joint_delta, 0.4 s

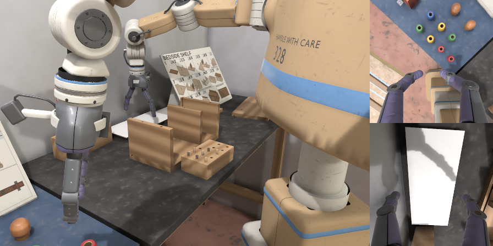R joints 95 57 -124 48 -67 21 -50, 381 -612 68, 0 0 -100, -70 71 0, 126, tips 0 -75 146, 0 74 146. L joints 110 6 -114 72 -70 15 -113, 501 137 185, 17 0 -99, 0 -100 0, 34, tips 0 26 146, 0 -25 147. Torso joints 504. Base. Camera 418 495 430, -18 -92 -36, -98 20 0

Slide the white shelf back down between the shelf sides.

R494492498485502504503500t500500500i500500500 Li500500499 B500500500
